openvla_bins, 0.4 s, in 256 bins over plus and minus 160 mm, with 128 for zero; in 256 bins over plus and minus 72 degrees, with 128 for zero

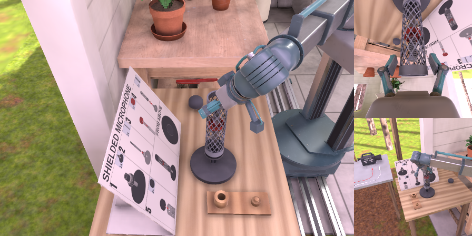R 103 -31 777, -29 26 92, -81 44 -38, 76. Camera 794, -4 -70 -71

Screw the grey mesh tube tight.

129 126 123 105 140 117 202
